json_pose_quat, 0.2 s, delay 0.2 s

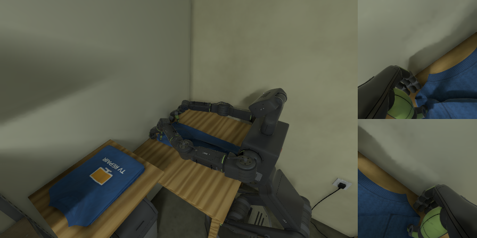R 727 -140 818, -3 0 -100, 100 3 -3, 34, tips 15 22 125, 21 71 125, 4 72 125, -12 72 122, -28 74 109. L 718 95 818, -4 -1 -100, -100 -3 4, 34, tips 15 -22 124, 21 -71 125, 4 -72 125, -12 -72 121, -28 -74 109. Base. Camera -9 787 1745, 48 -64 -60, -81 -58 -2
{"right": {"position": [0.727, -0.140, 0.818], "rotation": [0.010, -0.696, -0.718, 0.010], "gripper": 0.034, "thumb": [0.015, 0.022, 0.125], "index": [0.021, 0.071, 0.125], "middle": [0.004, 0.072, 0.125], "ring": [-0.012, 0.072, 0.122], "little": [-0.028, 0.074, 0.109]}, "left": {"position": [0.718, 0.095, 0.818], "rotation": [0.018, 0.716, -0.698, -0.013], "gripper": 0.034, "thumb": [0.015, -0.022, 0.124], "index": [0.021, -0.071, 0.125], "middle": [0.004, -0.072, 0.125], "ring": [-0.012, -0.072, 0.121], "little": [-0.028, -0.074, 0.109]}, "base": [0.000, 0.000, 0.000]}

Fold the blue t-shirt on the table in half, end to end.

{"right": {"position": [0.727, -0.140, 0.816], "rotation": [0.010, -0.696, -0.718, 0.009], "gripper": 0.032, "thumb": [0.015, 0.025, 0.125], "index": [0.021, 0.069, 0.125], "middle": [0.004, 0.069, 0.125], "ring": [-0.012, 0.069, 0.122], "little": [-0.028, 0.071, 0.109]}, "left": {"position": [0.717, 0.096, 0.814], "rotation": [0.017, 0.716, -0.698, -0.013], "gripper": 0.033, "thumb": [0.015, -0.025, 0.124], "index": [0.021, -0.069, 0.125], "middle": [0.004, -0.069, 0.125], "ring": [-0.012, -0.070, 0.121], "little": [-0.028, -0.072, 0.109]}}
